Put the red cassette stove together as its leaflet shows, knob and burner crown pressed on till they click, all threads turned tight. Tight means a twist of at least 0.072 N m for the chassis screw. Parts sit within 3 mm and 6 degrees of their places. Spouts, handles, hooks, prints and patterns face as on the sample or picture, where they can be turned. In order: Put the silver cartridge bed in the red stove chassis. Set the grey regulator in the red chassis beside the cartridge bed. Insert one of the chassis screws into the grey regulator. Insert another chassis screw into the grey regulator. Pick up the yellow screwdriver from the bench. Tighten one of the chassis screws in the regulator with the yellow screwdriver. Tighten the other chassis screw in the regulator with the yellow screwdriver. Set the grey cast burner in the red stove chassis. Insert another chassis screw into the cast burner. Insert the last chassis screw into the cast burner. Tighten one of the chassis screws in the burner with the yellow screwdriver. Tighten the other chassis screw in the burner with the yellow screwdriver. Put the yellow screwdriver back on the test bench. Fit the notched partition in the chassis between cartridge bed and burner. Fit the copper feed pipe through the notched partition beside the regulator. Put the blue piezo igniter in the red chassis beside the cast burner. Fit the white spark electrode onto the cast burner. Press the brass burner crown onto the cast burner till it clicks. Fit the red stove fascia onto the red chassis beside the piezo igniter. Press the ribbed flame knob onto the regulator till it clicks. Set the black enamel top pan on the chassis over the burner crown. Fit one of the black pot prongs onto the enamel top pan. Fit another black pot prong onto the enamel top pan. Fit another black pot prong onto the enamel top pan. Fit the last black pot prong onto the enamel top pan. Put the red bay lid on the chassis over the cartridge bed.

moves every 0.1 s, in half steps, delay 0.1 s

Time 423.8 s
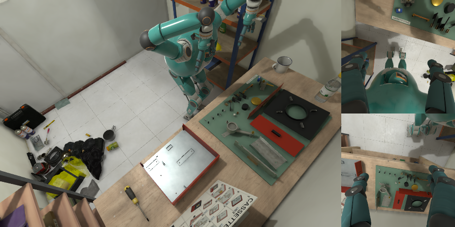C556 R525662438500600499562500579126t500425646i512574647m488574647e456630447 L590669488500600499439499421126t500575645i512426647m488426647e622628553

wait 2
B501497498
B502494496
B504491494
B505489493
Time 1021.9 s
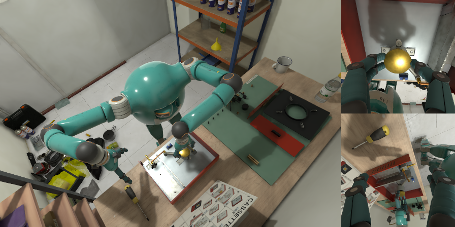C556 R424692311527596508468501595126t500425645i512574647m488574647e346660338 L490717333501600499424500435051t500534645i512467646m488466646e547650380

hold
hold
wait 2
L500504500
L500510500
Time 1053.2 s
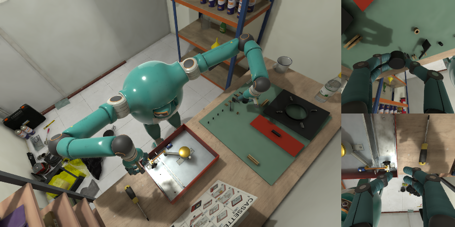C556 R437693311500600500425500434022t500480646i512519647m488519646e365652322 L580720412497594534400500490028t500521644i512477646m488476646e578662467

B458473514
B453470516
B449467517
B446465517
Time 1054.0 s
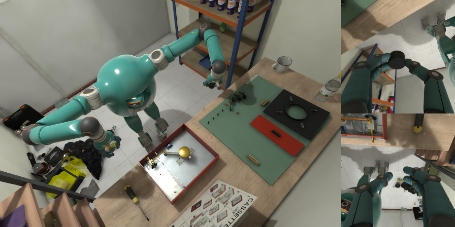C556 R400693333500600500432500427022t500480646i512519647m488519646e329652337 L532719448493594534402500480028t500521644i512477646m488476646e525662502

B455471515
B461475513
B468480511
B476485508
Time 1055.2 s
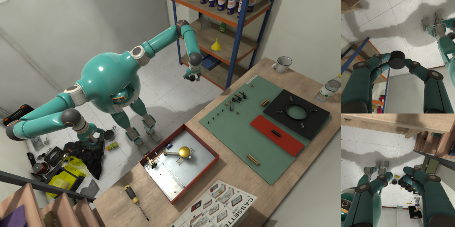C556 R382693342500600500436500423022t500480646i512519647m488519646e310652342 L508719463492594533403500476028t500522644i512478646m488476646e499662517

hold
R510504497500492500500 L497500490497500499500
R523510494500482500500 L494500477493498498500
R547518489500464500500 L488500451486496496500
R568526482500448500500 L482500426477492495500
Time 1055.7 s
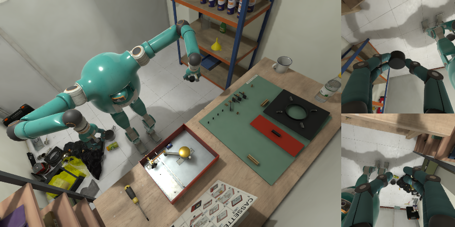C556 R385694341500600500444500417022t500480646i512519647m488519646e315652340 L507719460492595530403500474028t500522644i512478646m488476646e499662515

R584532479500438500500 L474500407472492492500
R591534477500432500500 L469500399469490489500
R591534477500430500500e586512487 L465500398467490490500
R592534479502428499500 L463500399467490490500
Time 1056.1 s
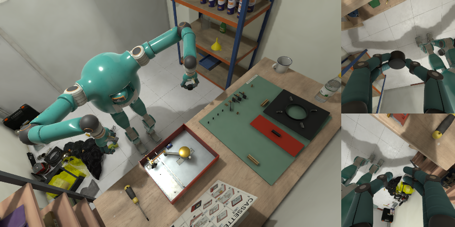C556 R401700337500600500482500402022t500480646i512519647m488519646e329655336 L503719442497599512405501469028t500522644i512478646m488476646e501662509

R592534479501428497500 L460500402467490488500e508496460
R591536477499430498500 L456500403467490488500e506494454
R586532478499434498500 L452500404468490487500e507496451
R574530482499442498500 L449502409468490487500
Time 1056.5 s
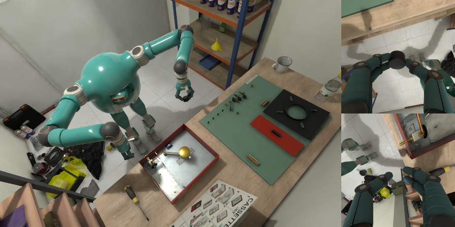C556 R422707331501600500535500406022t500480646i512519647m488519646e349659335 L494719419506599487408501462028t500522644i512478646m488476646e503661500

R554518486499458498500 L446500410468490487500
R531512492500474500500 L442502412470490487500
R513504496499488498500 L440502412470492485500
R504502499499496498500 L436502414469492483500e494502410
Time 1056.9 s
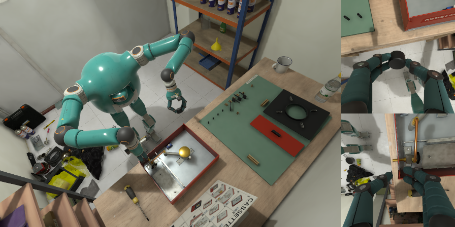C556 R434712328500600501564500423022t500480646i512519647m488519646e362663337 L481719396519591464411501454028t500522644i512478646m488476646e504663480

L433502417469490483500
L432502419469490483500
L430502422469490483500
L427502423471490482500
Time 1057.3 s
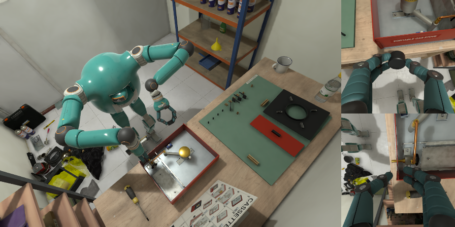C556 R435712328501600501565500424022t500480646i512519647m488519646e361663337 L468719379532580448414501449028t500522644i512478646m488476646e501664463

L422502422471490482500e436516380
L418502424471490482500
L416502429470490480500
L413506432472490480500e395512396
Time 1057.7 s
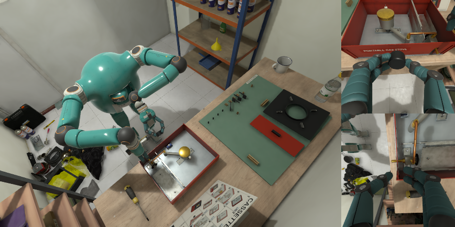C556 R435712328501600501565500424022t500480646i512519647m488519646e361663337 L449720360547559435419500441027t500522644i512478646m488476646e482670430

L413508434475492481500e375480408
L419510440477492482500e368470425
L438524457482494485500e381478446
L458544474489496491500e410500464
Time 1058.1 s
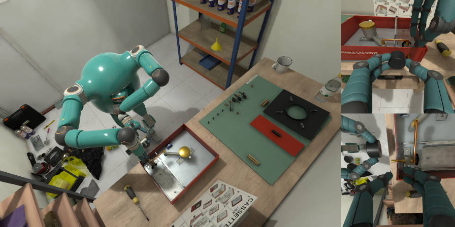C556 R434712328501600501565500424022t500480646i512519647m488519646e361663337 L431721346559539429423500436027t500522644i512478646m488476646e455666414

L480544485494498496500e447512479
R500500500 L494536496497500499500
L500520500
hold
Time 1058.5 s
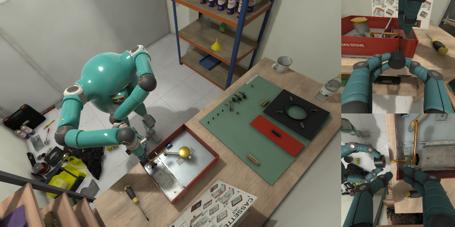C556 R434712328501600501565500424022t500480646i512519647m488519646e361663337 L427729343562534429424500435027t500522644i512478646m488476646e448668411

hold
hold
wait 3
R499508498 Lt500464481
R497516497498500501500
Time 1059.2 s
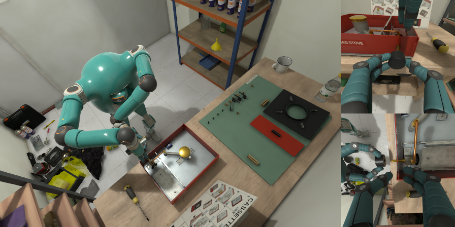C556 R434712328501600501565500424022t500480646i512519647m488519646e361663337 L427730343561534429424500435028t500522644i512478646m488476646e448669411

R495524497
R497528497
R497530497
R500526500
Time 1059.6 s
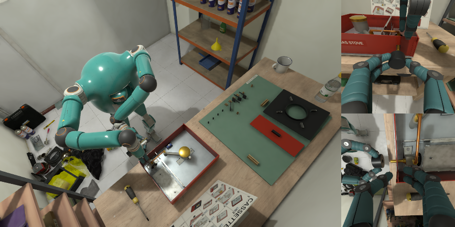C556 R434718327501600500565499424022t500480646i512519647m488519646e360666336 L427730343561534429424500435028t500522645i512478646m488477646e448669411

R500520500
R500514500
R500508500
hold
